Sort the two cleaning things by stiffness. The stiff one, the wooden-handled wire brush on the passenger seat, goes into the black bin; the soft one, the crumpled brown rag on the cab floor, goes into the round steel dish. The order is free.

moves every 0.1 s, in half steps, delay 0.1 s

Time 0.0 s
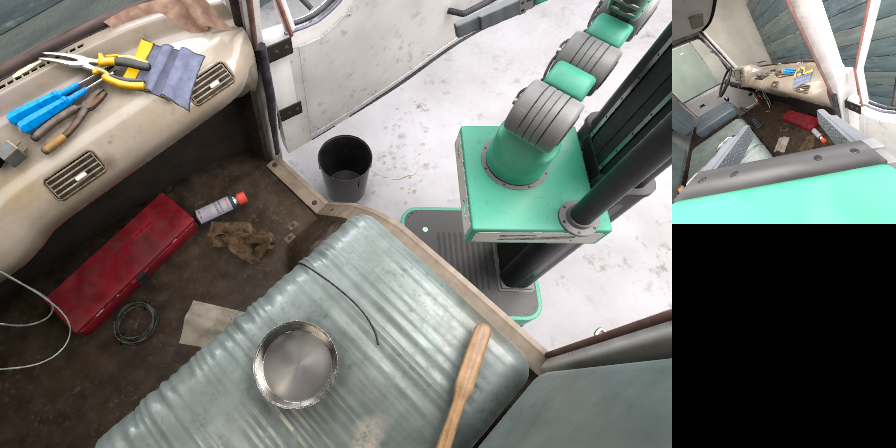C565 R541629406407529478482517597110e653673453

hold
R499500499
R495502493501500499500
R488504484504500496500
R479508473510500492500
R468514458514502488500
R459522447515502487500
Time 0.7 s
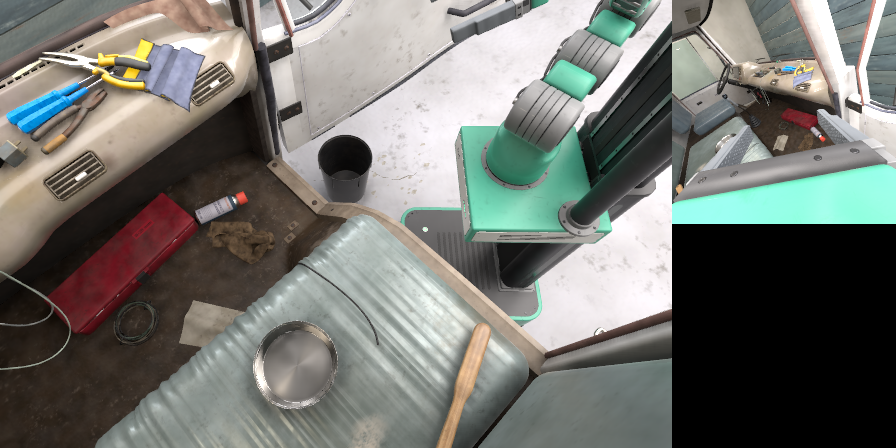C565 R538630404408532479483514597110e653668452

R453532436516502482500
R444544431519500479500
R435552425522500479500e468392446
R428550424522502482500e464394430
R420542428519504485500
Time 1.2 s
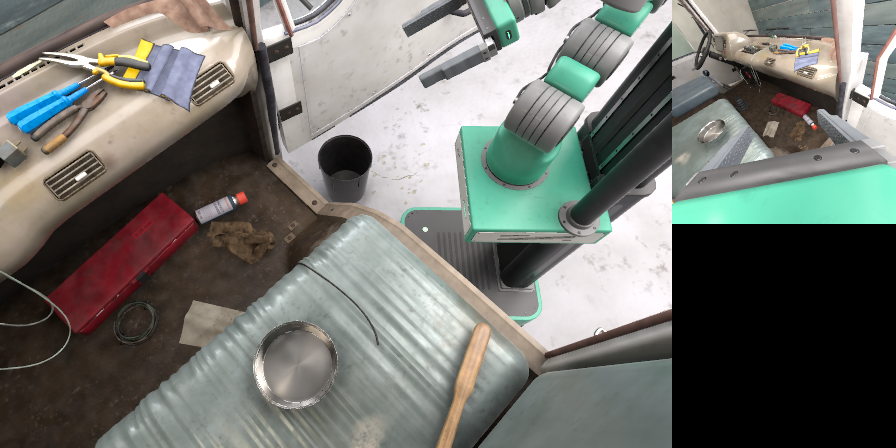C565 R526639388414549487486502599110e648644443

R410530429515502489500
R396526436512502492500
R385532436511502494500
R375548438510502495500
R370570444508502494500
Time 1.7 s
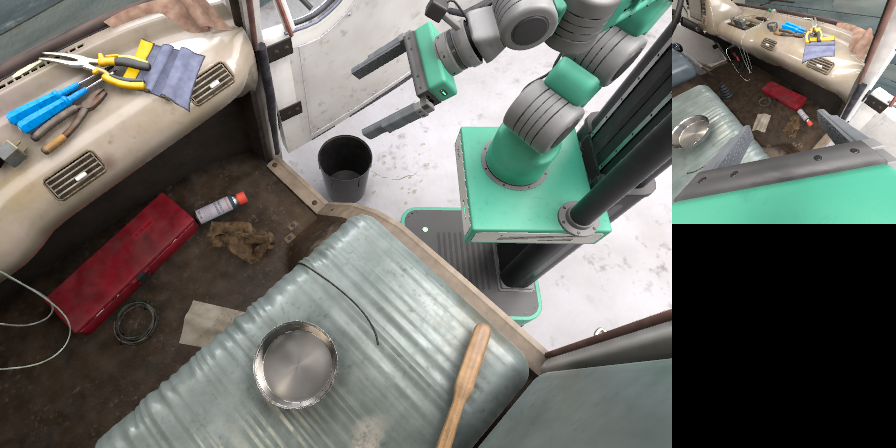C565 R502648372420560497488490599110e633619419

R369590451505502491500
R372606460501500490500
R375622471499500489500
R384636482498502490500
R397644488497502489500
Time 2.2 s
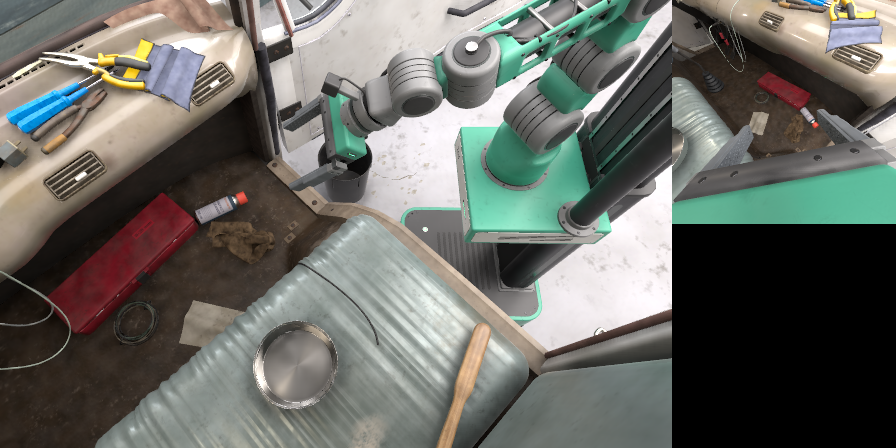C565 R470671361427568501489487598110e603609395

R411650497494502489500
R425646505491502489500
R438644512491504489500
R451634512492504490500
R464620513491502492500
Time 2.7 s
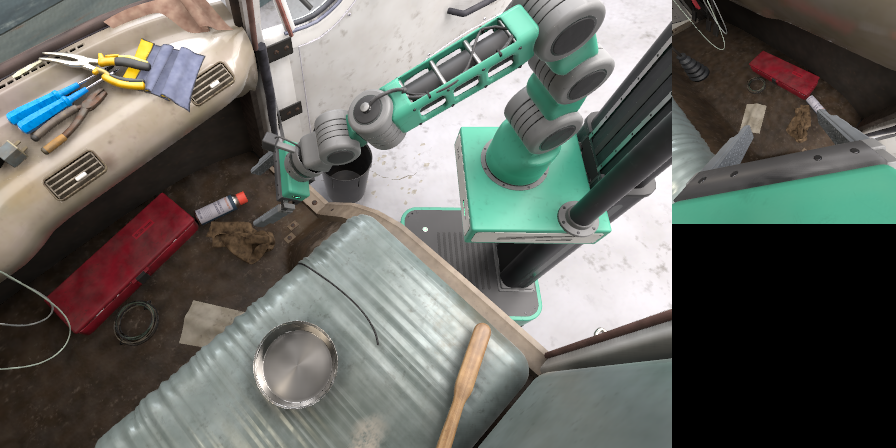C565 R449708361435576500491492599110e574616385

R474604514491502492500
R482584514493502493500
R488564511496502496500
R493542507496502499500
R497522506
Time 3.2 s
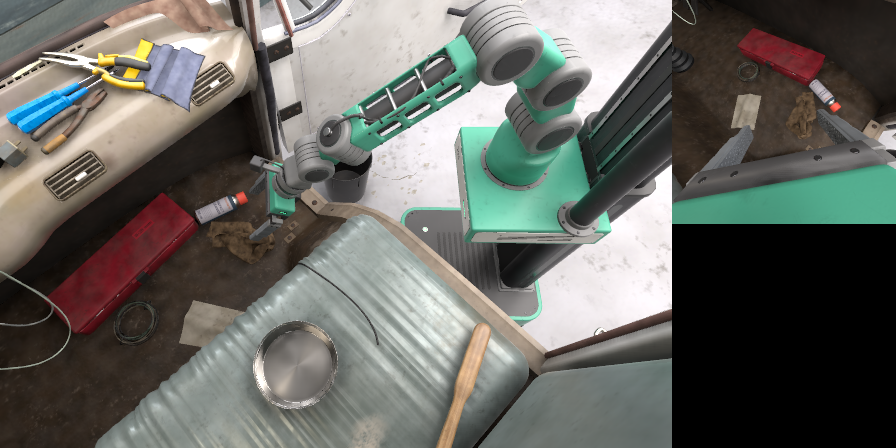C565 R443733363441581497493499600110e558626383

hold
hold
R495524509500496500490
R487552518500494500500
R479586532500490500500
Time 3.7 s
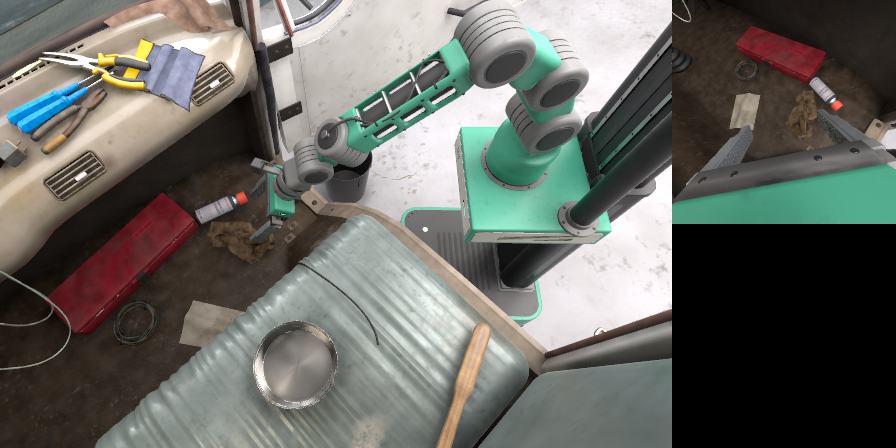C565 R442736365441581496493500600110e556627383

R471602538499488501500
R470620545500486503500
R468628547500484503500
R467630543500484503500
R464626537497486503500
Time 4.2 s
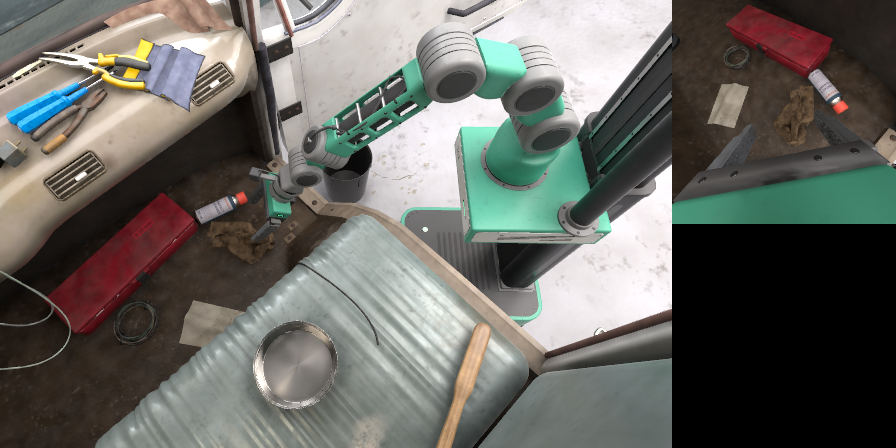C565 R436762374442581490482500598100e541642388

R460616526497490503500
R458602513500494503500
R456592501500496503500
R457580491
R463564491
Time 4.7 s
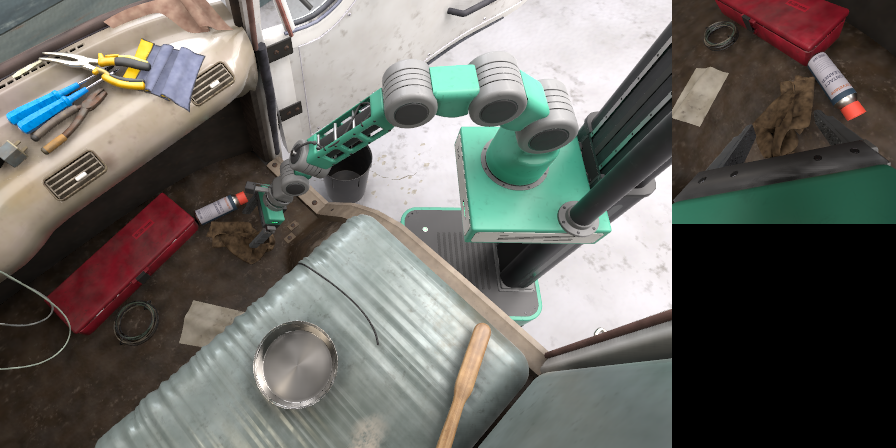C565 R426790379442580485474500597100e529668393

R468552490
R473544491
R477538493
R486522495
hold
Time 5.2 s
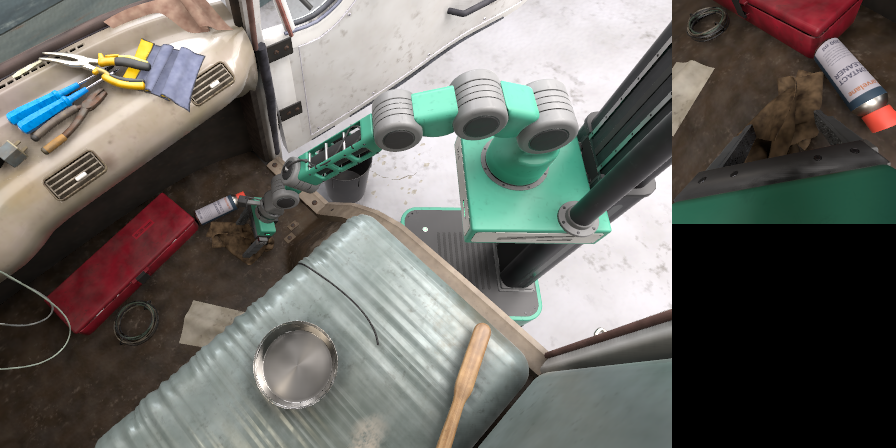C565 R418804377442580484474500597100e525685393

hold
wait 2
R500504500500500500490
R500504500501500499490
R500504500501500499490
R501504499500500500490
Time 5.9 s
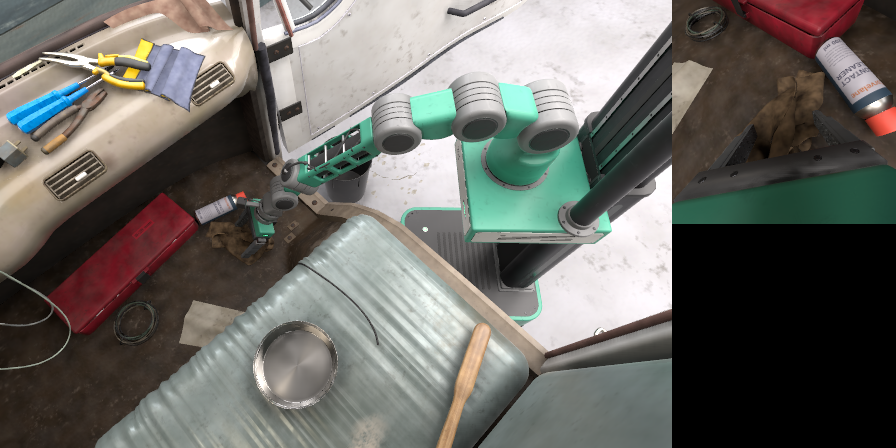C565 R417804377442580484474500597092e525687392

R503504500500500500490
R500504500500500500490
R500504500501500499490
R501504501501500499490
R503504500500500500490
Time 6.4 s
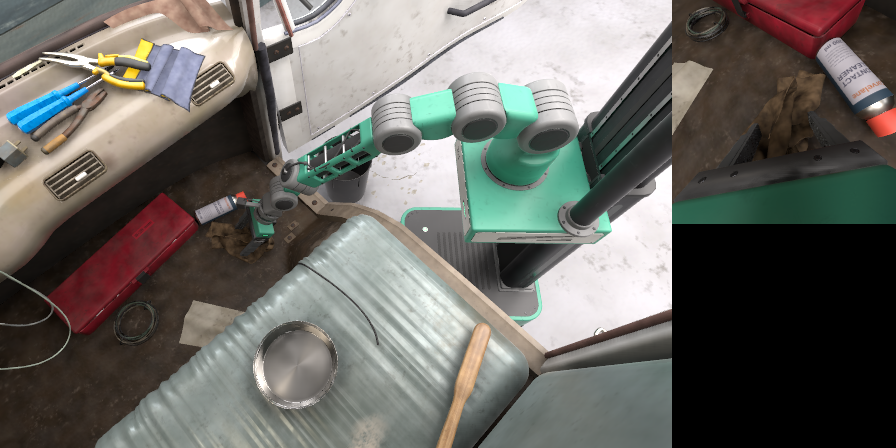C565 R417804377442580484474500597080e525687392

R503504500500500500490
R501504501500500500490
R501504501501500499490
R501504501501500499490
R503504500501500499490
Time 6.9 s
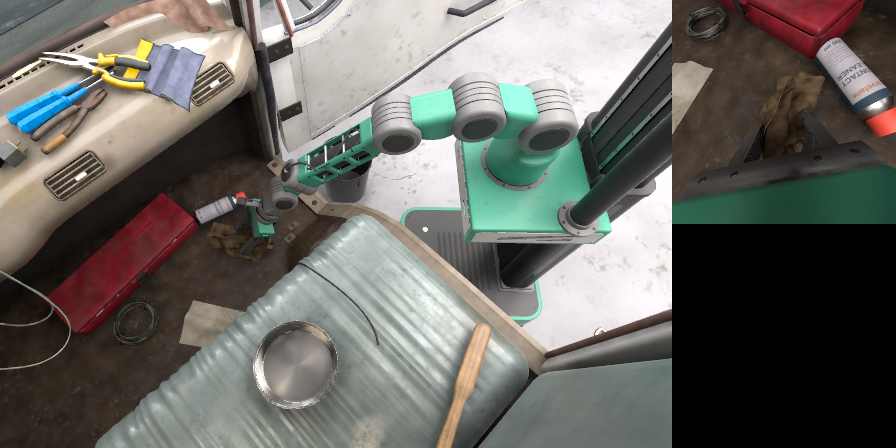C565 R417804377442580484474500597061e525687393

R503504500500500500490
R503504500500500500490
R501504501500500500490
R501504501501500499490
R501504501501502499490
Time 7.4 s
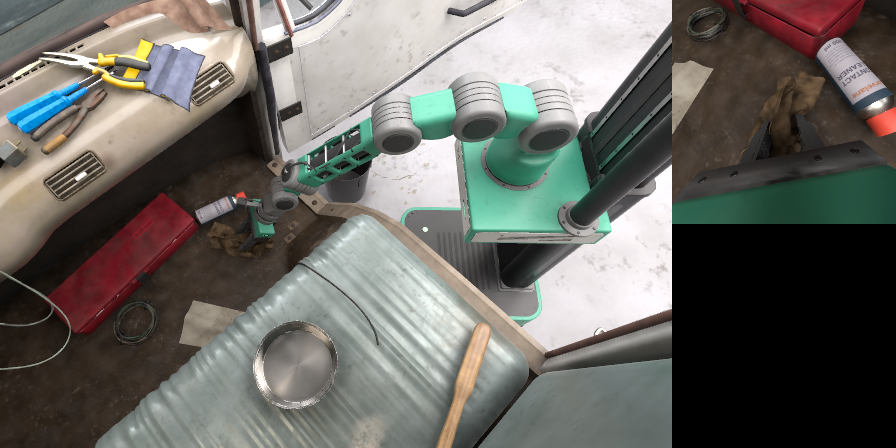C565 R417804377441579484474500597038e525687392

R501504499500500497490
R501504499499500499490
R501504501500500500490
R501504501500500500490
R503504500501500499492
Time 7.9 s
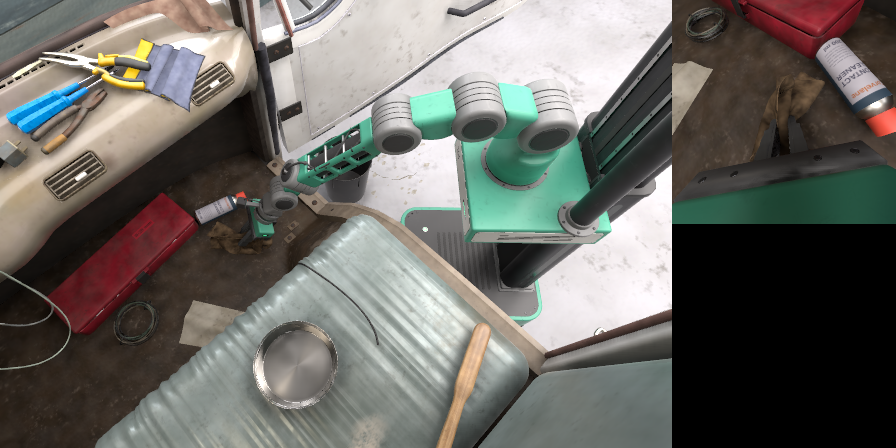C565 R417804377441579484474500597014e525687392

R503504500501500499493
hold
hold
R501506499499500499500
hold
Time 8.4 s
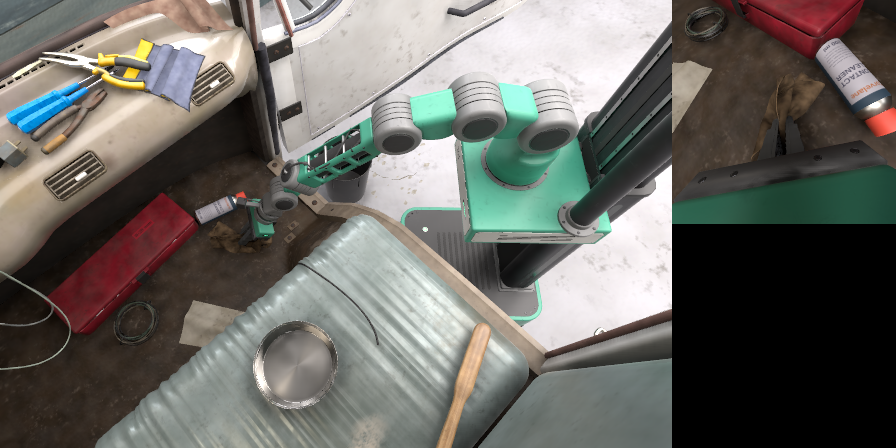C565 R417804377441580485474499597008e525687392

hold
hold
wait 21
R508480500
R514448502
R520408499
